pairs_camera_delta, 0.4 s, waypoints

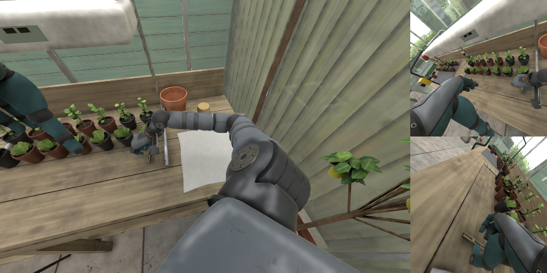R -248 76 595, -1 59 81, -100 7 -6, 17, tips 17 25 106, 17 70 108, 6 44 75, -10 40 66, -22 39 59. L -241 -9 218, 0 64 77, 85 40 -34, 96, tips 15 12 123, 21 -106 124, 4 -106 125, -13 -107 122, -28 -104 102. Camera 531, 0 -64 -77

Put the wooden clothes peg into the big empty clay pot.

R: position x=+1 y=+25 z=+29 rotation rx=+0.3 ry=+0.1 rz=+0.2 grip=+1 thumb thumb_x=+1 thumb_y=+0 thumb_z=+0 index index_x=+0 index_y=+0 index_z=+0 middle middle_x=+0 middle_y=+0 middle_z=+0 ring ring_x=+0 ring_y=+0 ring_z=+0 little little_x=+0 little_y=-1 little_z=+0 | L: position x=+1 y=+0 z=-1 rotation rx=+0.1 ry=+0.0 rz=+0.1
